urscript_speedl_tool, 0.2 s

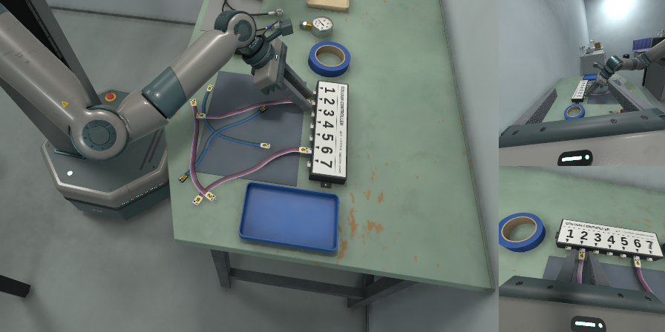R 154 673 565, 68 73 -10, -15 0 -99, 28. L 140 449 888, 8 14 -99, -100 3 -7, 128. Camera 1498, 2 87 49, 100 -2 0

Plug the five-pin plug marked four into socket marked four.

speedl(in_tool([0.000, 0.000, 0.000, 0.00, 0.00, 0.00]), a=5) # right
rq_move(255) # right
speedl(in_tool([0.000, 0.000, 0.000, 0.00, 0.00, 0.00]), a=5) # left
rq_move(0) # left
